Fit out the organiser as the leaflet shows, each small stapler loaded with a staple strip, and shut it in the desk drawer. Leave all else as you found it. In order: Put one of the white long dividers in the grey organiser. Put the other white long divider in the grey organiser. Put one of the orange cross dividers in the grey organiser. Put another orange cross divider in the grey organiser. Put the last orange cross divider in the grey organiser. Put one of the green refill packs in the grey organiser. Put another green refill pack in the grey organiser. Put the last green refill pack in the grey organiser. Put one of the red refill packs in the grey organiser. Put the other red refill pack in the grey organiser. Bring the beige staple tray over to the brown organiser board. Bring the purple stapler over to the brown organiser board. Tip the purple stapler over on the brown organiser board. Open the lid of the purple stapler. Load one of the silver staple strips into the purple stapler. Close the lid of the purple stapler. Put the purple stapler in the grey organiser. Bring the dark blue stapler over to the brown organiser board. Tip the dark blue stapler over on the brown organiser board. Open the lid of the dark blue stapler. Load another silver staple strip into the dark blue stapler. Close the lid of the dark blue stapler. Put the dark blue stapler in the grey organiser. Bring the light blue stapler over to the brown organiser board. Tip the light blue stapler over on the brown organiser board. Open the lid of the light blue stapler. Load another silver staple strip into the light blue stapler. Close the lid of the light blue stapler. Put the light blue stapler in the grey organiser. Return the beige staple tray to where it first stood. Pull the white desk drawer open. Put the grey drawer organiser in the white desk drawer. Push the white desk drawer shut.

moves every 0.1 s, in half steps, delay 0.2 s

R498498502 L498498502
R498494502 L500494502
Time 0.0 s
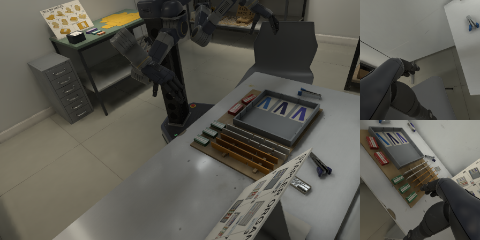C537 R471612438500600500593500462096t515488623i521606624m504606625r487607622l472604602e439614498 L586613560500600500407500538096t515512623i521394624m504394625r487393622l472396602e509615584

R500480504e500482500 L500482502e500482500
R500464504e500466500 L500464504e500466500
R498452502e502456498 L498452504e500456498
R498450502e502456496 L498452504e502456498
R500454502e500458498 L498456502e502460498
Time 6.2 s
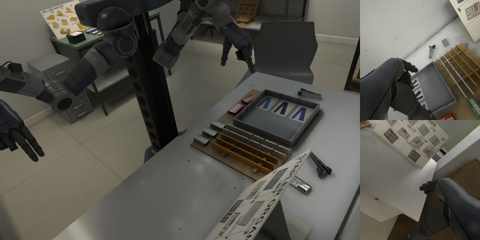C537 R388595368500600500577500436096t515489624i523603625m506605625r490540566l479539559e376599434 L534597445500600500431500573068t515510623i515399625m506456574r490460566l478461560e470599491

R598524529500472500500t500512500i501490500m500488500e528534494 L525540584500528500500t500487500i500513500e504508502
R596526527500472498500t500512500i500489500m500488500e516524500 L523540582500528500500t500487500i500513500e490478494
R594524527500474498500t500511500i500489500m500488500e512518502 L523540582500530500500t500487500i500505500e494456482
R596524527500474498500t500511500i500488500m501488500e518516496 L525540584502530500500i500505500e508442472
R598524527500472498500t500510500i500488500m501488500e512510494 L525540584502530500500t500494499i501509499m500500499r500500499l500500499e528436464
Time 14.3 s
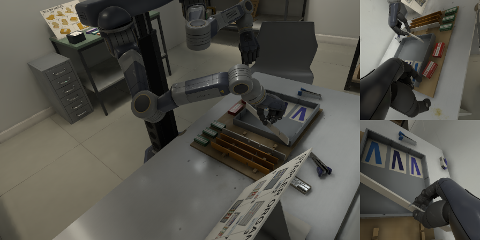C537 R555639418500600499597501525000t515539624i524553626m507554625r490543556l478542551e456605414 L553626503500600500497500600024t515480624i515425626m506457575r490460566l479461560e503575477

R524498522500538500500
R524498524498536500500
R524498522498538500500
R522498522500538500500
R524496522500538500500
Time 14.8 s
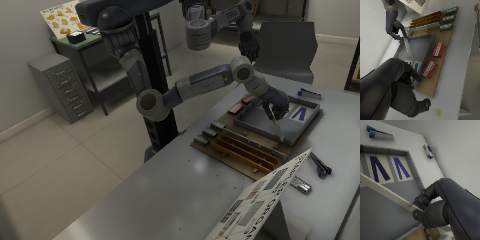C537 R562639423500600499599500489000t515539624i524553626m507554625r490543556l478542550e462606417 L553626503500600500497500600024t515480624i515425626m506457575r490460566l479461560e503575477

R524496522500538500500e538488516
R524498522498538500500e540486518
R522498522498538500500
R522498522500538500500
R522498520500536500500
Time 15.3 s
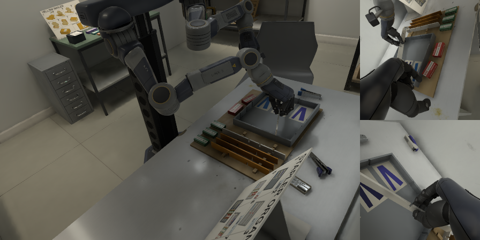C537 R569638429499600498589500454000t515539624i524553626m507554625r490543556l478542550e472604423 L553626503500600500497500600024t515480624i515425626m506457575r490460566l479461560e503575477

R518502518498530500500
R514504514498522498500
R506508508500512498500
R500510502500504500500
R498508500
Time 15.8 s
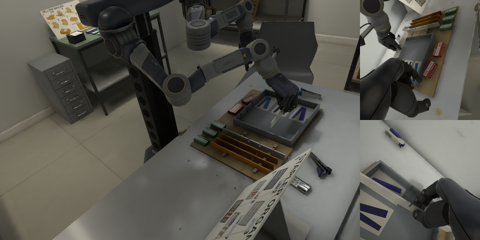C537 R574639434499600498573499432000t515539624i524553626m507554625r490543556l478542550e481602429 L553626503500600500497500600024t515480624i515425626m506457575r490460566l479461560e503575477

hold
hold
hold
R496502502498502496500
R496508502494502492500
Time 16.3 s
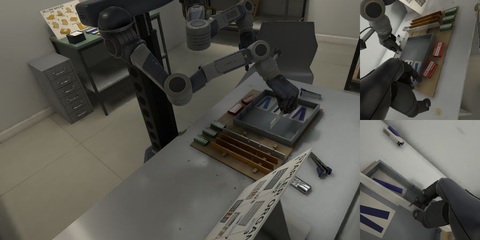C537 R574641434499600498572500431000t515539624i524553626m507554625r490543556l478542550e481602429 L553626503500600500497500600024t515480624i515425626m506457575r490460566l479461560e503575477

R496510504
R496508504
R498504502498500500500
R500504502t502510496i498493497
R500502502
